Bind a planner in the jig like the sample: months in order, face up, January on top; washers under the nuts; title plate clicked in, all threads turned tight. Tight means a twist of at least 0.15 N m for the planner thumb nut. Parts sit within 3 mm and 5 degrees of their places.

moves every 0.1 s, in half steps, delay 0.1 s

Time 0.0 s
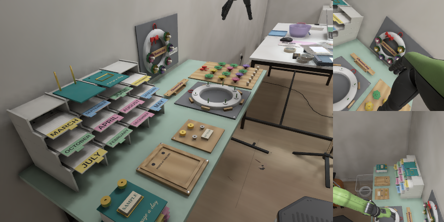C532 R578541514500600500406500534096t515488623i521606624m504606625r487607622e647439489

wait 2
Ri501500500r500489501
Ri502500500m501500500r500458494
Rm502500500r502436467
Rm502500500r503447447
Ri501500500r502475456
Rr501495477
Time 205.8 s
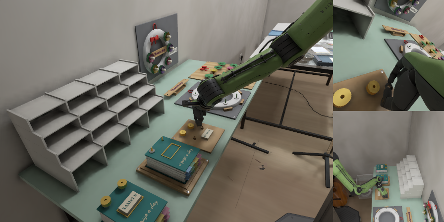C532 R524625426500600502491498600004t518532607i519560608m506543565r490541558e594553421

R467480465494476502500
R462486458491474501500m500501499r500501499
R453484445491468501500
R443478432491460504500
R436470422490454507500
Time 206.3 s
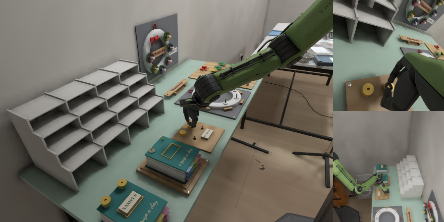C532 R513619413498600495465504594005t518532607i519560608m506545563r490543556e591553418

R432462416492450510500
R433456417493448512500
R438456421497450514500
R451468437499458513500
R466482456499470510500
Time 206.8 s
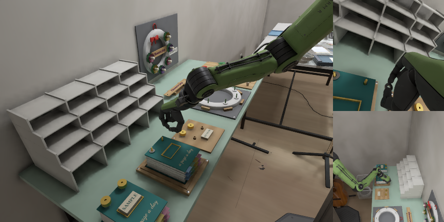C532 R494608390492599488424502565005t518532607i519560608m506545563r490543555e585554411

R484494477501484504500
R496498493
R500500500498500501500
hold
hold
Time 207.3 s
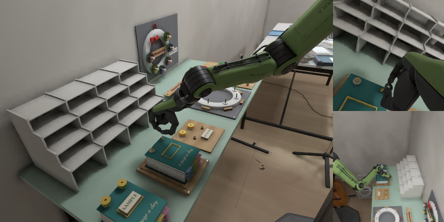C532 R492607387491599487419500559005t518532607i519560608m506545563r490543555e585555410

R499506496500496500500
R496512491500494500500
R494514492500494500500
R496514493500494500500
R499512496500496500500
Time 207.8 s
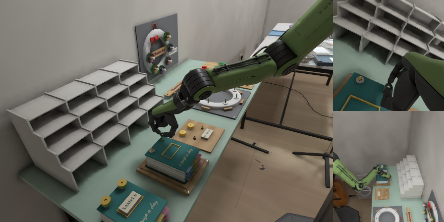C532 R491610386491599487417500555005t518532607i519560608m506545563r490543555e584555408

R500510500
R501512502500498500500
R500512500500496500500
R500510500
R500510500500498500500
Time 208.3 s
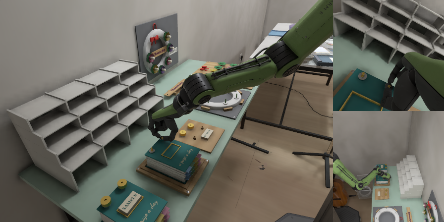C532 R491613386492599487415500553005t518532607i519560608m506545563r490543555e585556407

hold
hold
hold
Rt500503499i500498499
Rt500500499i500499500
Rt500498500i500502500
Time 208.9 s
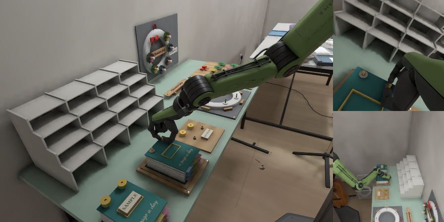C532 R491614386492599486415500553005t518532607i518560608m506545563r490543555e585556407

Rt500497500i500503500
Rt500495500i500505500m500500501r500500501
Rt499493500i499509500m500499505r500498505
Rm500498507r500499505
Ri499505500m500498508r500499505
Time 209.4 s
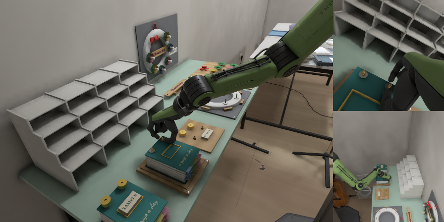C532 R491614386492599486415500553015t518526606i518567608m506544566r490542558e585556407

Ri499502500m500500506r500499506
Rm500500504
Rr500499504
Rm500500502
R502486499500502500500
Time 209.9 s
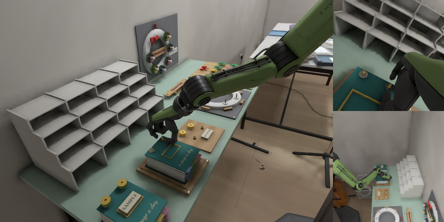C532 R491614386492599486415500553018t517524607i517570608m506543573r490540565e585556407

R502466499501506502500
R500456500501506502500
R500456500501506502500
R502468499500506500500
R502484499
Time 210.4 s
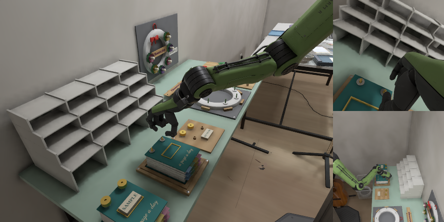C532 R491604386490599488418499557018t517524607i517570608m506543574r490540566e584555409

hold
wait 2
Rt500499501i500501502
Rt501494508i500508510m499501511
Rt500482516i501522517m499512533
Rt500471516i505530514m499541547
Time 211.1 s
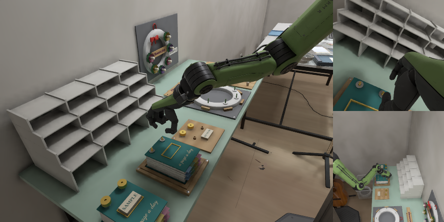C532 R491603386490599488418499557024t517521611i517575614m506543580r490540566e584554409

R500500500t500472509i505524506m501556538
Rt498481501i504511501m501551519
Rt498491498i503505499m501530503
hold
hold
